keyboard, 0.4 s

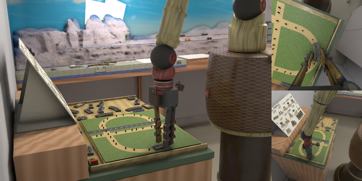R 83 417 948, 0 100 0, 69 0 -73, 30. Base. Camera 468, -1 25 97, 100 3 0

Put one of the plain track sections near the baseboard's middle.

> a51 r20 w28 e4 z33
